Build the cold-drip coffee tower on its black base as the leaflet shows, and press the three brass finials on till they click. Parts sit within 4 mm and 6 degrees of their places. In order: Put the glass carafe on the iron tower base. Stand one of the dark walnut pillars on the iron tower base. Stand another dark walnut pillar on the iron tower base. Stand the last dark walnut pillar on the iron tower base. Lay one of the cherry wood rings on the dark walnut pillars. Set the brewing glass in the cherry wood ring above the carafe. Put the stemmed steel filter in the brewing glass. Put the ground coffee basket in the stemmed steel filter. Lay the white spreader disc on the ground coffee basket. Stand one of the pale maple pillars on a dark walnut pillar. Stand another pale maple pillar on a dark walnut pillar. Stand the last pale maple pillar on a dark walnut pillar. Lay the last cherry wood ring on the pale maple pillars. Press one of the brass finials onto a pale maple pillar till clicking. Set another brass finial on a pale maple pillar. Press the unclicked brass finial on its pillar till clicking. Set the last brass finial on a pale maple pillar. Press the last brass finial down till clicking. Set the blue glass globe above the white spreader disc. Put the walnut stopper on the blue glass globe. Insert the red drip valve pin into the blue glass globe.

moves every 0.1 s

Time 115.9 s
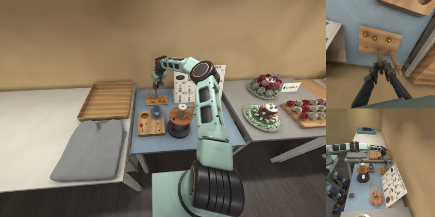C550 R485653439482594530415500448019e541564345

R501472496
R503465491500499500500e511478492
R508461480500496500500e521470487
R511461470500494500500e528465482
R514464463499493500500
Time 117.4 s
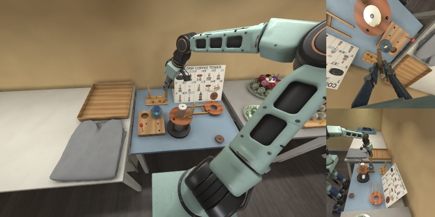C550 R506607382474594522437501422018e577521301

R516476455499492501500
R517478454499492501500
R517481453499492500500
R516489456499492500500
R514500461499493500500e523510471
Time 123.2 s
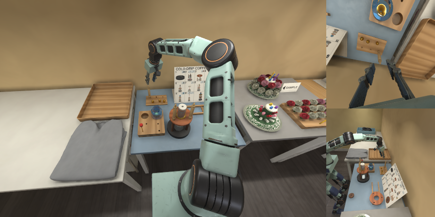C550 R477627426480594527419499442042e545543336

R479526539501507500500
R482528533502505500500
R489526522502503500500
R494522512
R499513505
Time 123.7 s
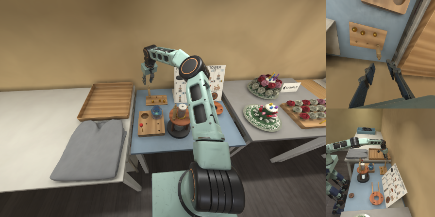C550 R470639438482594529415500447042e529559344

hold
hold
hold
R501509500
R501519500500501500500
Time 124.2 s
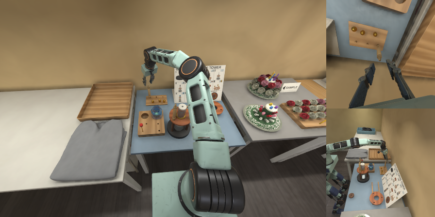C550 R470641438482594530415500447042e529560345

R501528500
R500530499e502515504
R500527499
R500520500
R500510500
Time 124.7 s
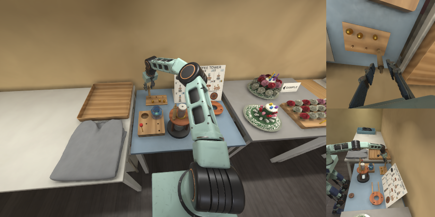C550 R470655438482594529415500448042e530566346

hold
hold
hold
R500500501500500500472
hold
hold
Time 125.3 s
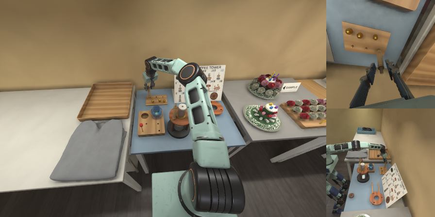C550 R470655438482594530415500448036e529567347

hold
hold
hold
R500499499
R500492499500500500494
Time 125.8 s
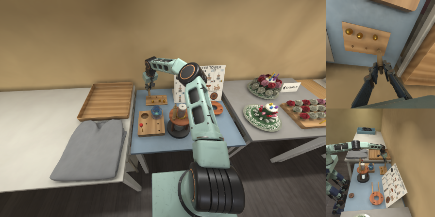C550 R470655438482594530415500448019e529566346

R501482500
R504470497500501500500
R508463491499503500500
R515460482499508500500
R523464474499512500500e525455480
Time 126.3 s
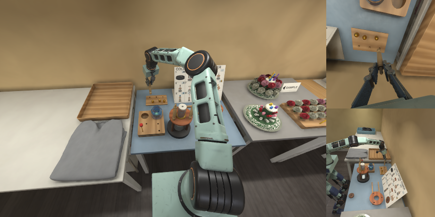C550 R475638432485594531410500455018e534553342

R529468468500514500500e528452475
R532473465499515500500e524454471
R533477463499516500500e519456468
R534479462499515500500
R534480462498515500500
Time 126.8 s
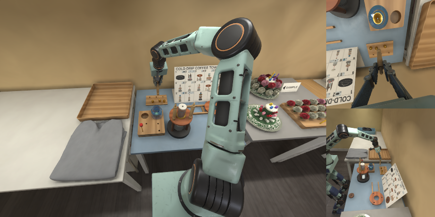C550 R493624413493594535402500482018e546528326

R534479461498516500500
R533480462499516499500
R533480462499516499500
R534479462499516500500e502472458
R534479462499516500500
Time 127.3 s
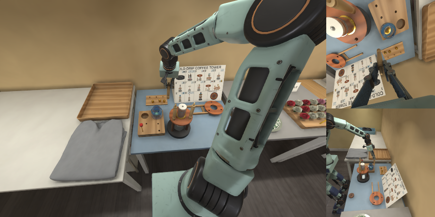C550 R511613392504594535401500512018e548509303

R534479463499515500500
R532481464499514500500
R530488466499511500500
R524497473499507500500
R515507483499504500500
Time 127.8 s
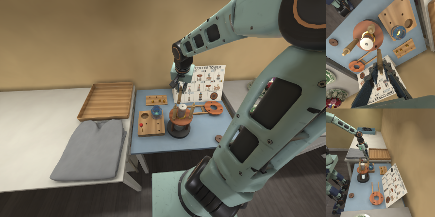C550 R526607375510594533405499531018e542499280

R507513492
R502511498
hold
hold
hold
hold
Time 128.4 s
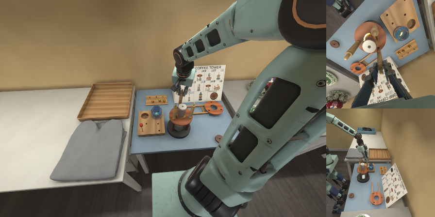C550 R527610374510594533405500532018e542499280

R500502501
R500504501499500499500
R500505501
R500505500
R500505499
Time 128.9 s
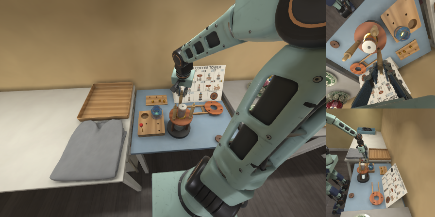C550 R527613374511594532405501532018e543499282

R500505500
R500505500
R500505500
R500505500
R500505500
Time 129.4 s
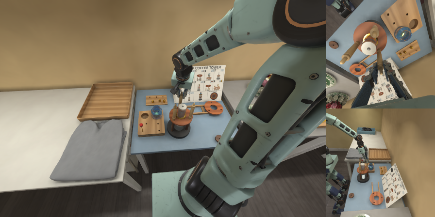C550 R527616374511594532405501531018e544500283

R500505500
R500504500
R500503500
hold
hold
hold
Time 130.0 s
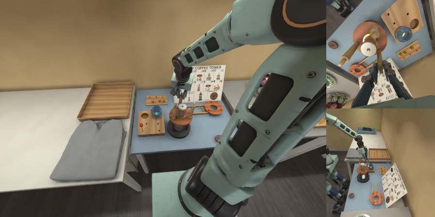C550 R527617374511594532405501532018e544500285

R500501500500500500540
R500501500500500500540
R500501500500500500540
R500500500500500500539
hold
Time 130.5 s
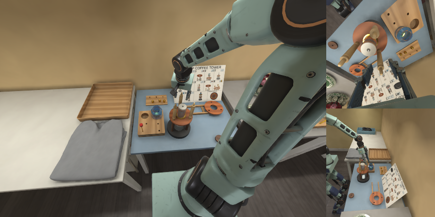C550 R527617374511594532405501532057e544500285

hold
hold
R500494500
R500485500e499497491
R500472500e495495483
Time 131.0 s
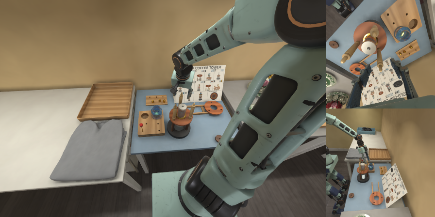C550 R527614374511594532405501531069e544500283

R500461500e489493477
R504463502
R510471506500501500500
R520489512499502500500
R530506517498504501500
